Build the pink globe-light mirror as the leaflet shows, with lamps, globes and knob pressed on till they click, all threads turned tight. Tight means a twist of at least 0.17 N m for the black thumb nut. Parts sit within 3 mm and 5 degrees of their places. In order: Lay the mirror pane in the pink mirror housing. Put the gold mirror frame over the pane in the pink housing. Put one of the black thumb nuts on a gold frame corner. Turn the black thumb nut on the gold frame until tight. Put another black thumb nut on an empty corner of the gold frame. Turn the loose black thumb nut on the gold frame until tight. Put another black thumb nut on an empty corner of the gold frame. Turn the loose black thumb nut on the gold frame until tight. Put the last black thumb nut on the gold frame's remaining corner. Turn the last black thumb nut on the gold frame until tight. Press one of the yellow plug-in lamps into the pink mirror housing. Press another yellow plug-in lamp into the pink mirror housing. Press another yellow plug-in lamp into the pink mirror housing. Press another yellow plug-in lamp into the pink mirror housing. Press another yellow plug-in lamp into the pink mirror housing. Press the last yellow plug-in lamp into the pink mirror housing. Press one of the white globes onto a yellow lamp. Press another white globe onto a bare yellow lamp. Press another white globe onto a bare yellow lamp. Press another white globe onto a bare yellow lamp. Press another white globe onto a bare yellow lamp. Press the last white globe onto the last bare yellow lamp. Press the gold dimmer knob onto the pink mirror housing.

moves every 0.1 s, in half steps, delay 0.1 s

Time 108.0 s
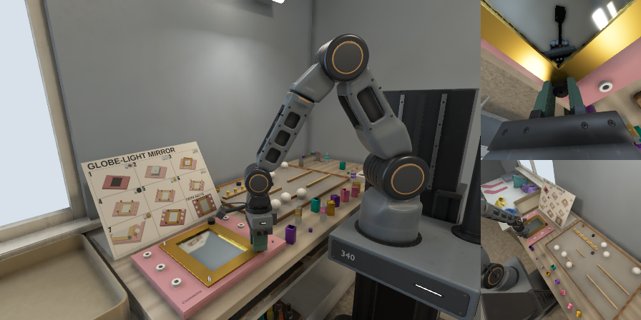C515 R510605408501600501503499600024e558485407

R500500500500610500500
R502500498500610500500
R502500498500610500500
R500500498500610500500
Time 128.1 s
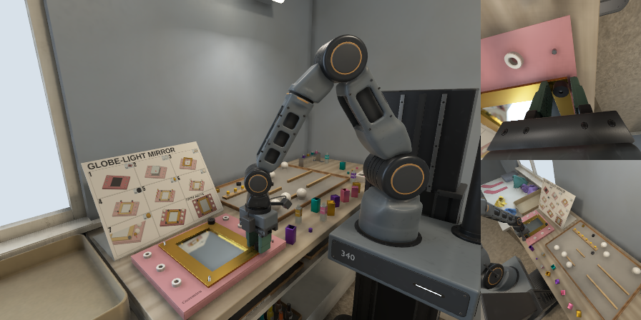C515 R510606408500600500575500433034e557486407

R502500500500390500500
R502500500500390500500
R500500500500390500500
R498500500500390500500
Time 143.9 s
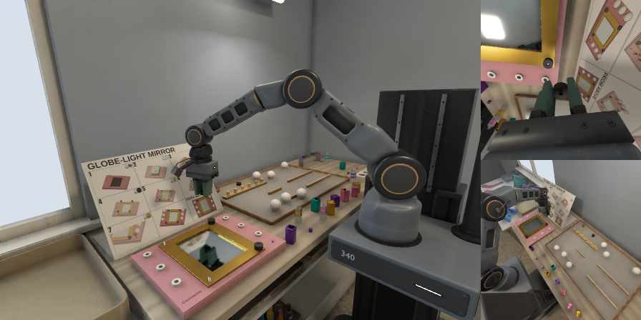C515 R465583448499600501409499541023e540501424

R447504426498462500500
R445510422500464500500
R445520420500468500500
R447532422500474500500
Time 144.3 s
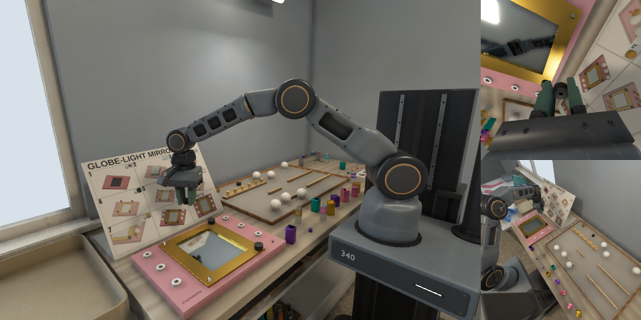C515 R454585432500600501401500516023e533509418

R450542428500484502500
R454546434500492502500
R463542447
R475534464
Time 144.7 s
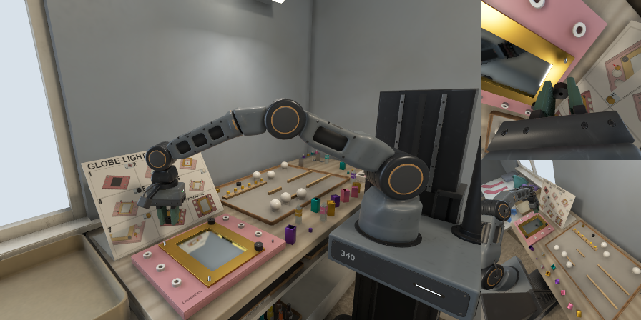C515 R444594419499600501400499508023e526520412

R486518481
hold
hold
hold
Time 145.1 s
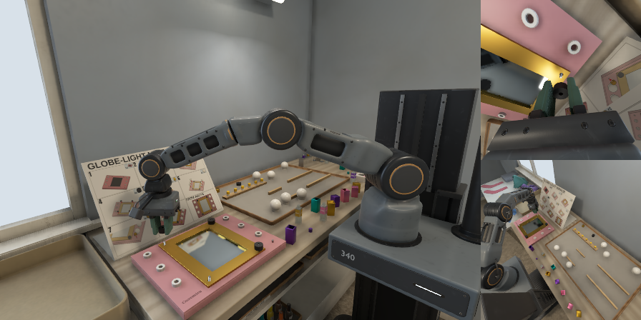C515 R442596416499600501400499509023e524523411

hold
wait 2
R500520500
R498538500
R498544500
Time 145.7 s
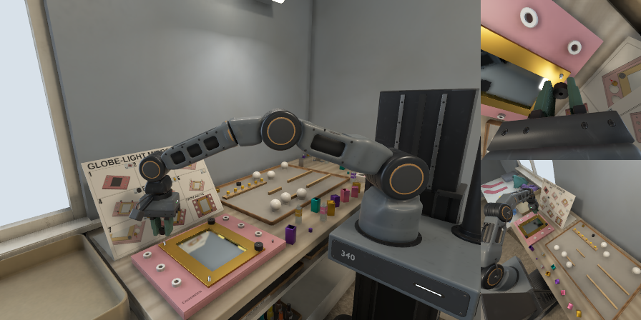C515 R442600416499600501400499509023e524525411

R498534500
R500524500
R500520500
hold
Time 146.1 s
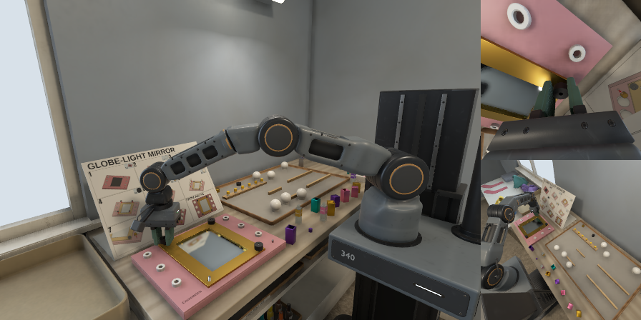C515 R442605417499600501400499508023e523528411

hold
hold
R500502500500546500500
R500502500500590500500
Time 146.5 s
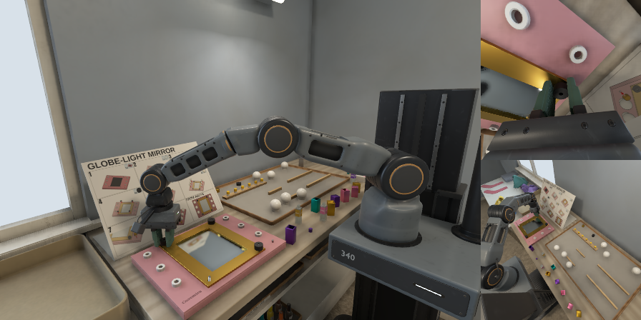C515 R442606417500600501402499519023e522528411

R500502500500612500500
R500502500500614500500
R500502500500616500500
R500502500500616498500
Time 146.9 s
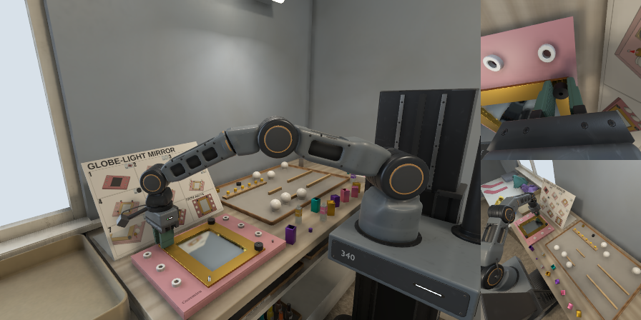C515 R442606417500600501438499578023e522529411

R500502500500614498500
R500502500500614500500
R500502498500614500500
R500502498500614498500
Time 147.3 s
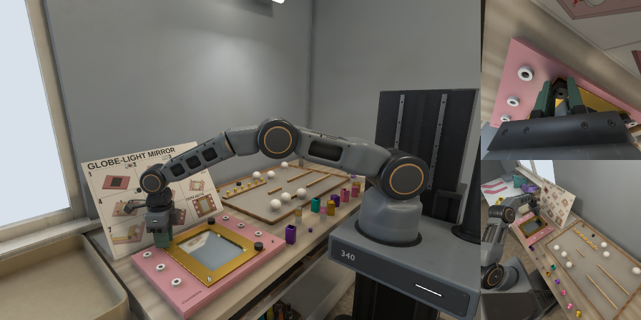C515 R442606417500600501515499599023e522529411

R500502498498614498500
R500502498498614498500
R500502498500616498500
R500502498500614500500
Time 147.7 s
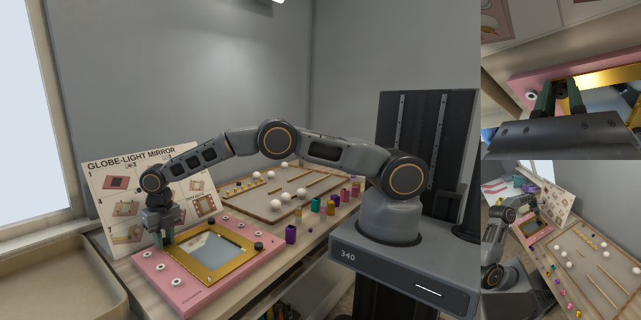C515 R442606417501600500588499548023e522530411

R500502498500614500500
R500502498500614498500
R500502498498614498500
R498502498500614498500
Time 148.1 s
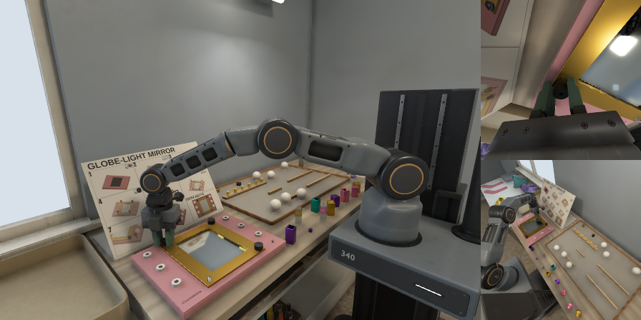C515 R442606417500600500598500479023e522529411

R498502498500616498500
R498502498500614498500
R498502498498614500500
R498502500498608500500
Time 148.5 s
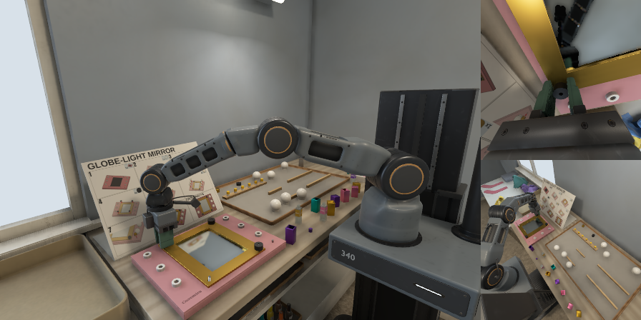C515 R442606417500600500551500414023e522529411

R498502500498570500500
hold
hold
hold
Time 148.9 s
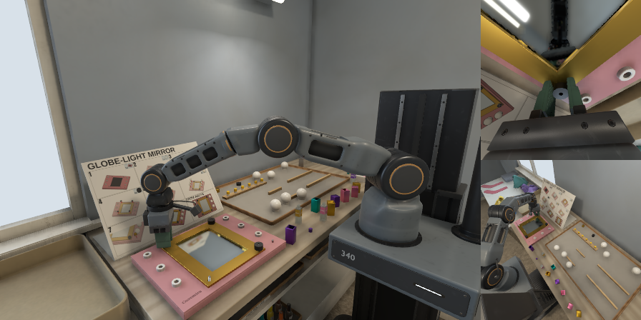C515 R442606417499600500512500401023e522529411

R498502498498500500510
hold
hold
hold
hold
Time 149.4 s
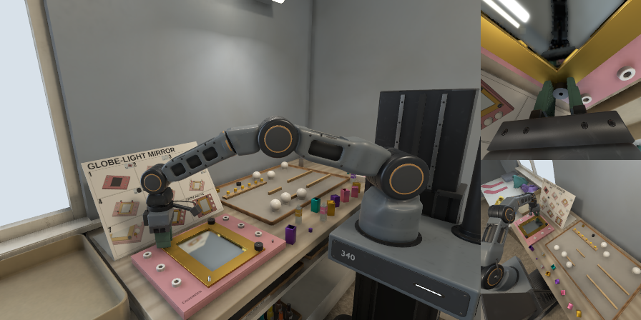C515 R442606417499600500512500401027e522529411

hold
R500498502500476500500
R500498500500434500500
R500500500500402500500
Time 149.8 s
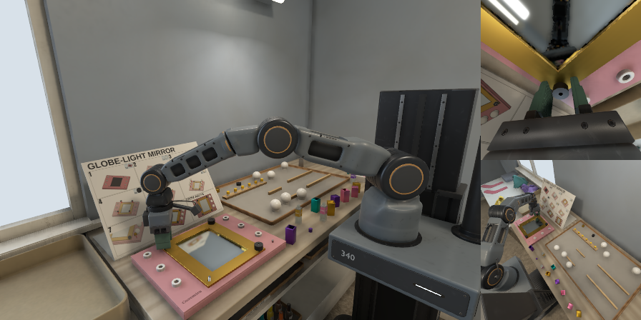C515 R442606417500600499532499405033e522529411

R500500500500392500500
R500500500500390502500
R502500500500390502500
R502498500500390500500
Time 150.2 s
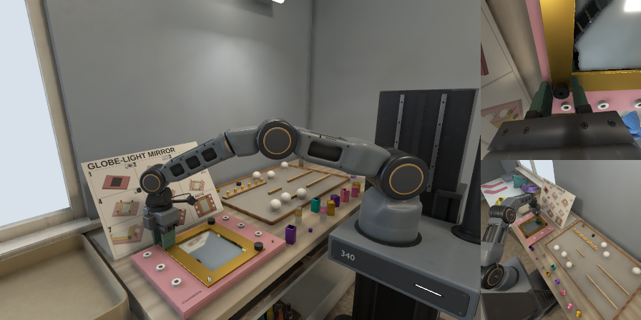C515 R442606417500600499585499447033e522530411

R500500500500390500500
R500500500500390500500
R500500500500390502500
R500498500500390502500
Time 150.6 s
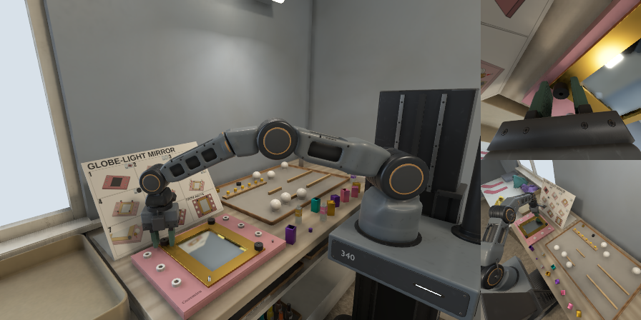C515 R442606417501600500595499532033e522529411

R500500500500390500500
R500500500500390500500
R500500500500390500500
R500498500500390500500
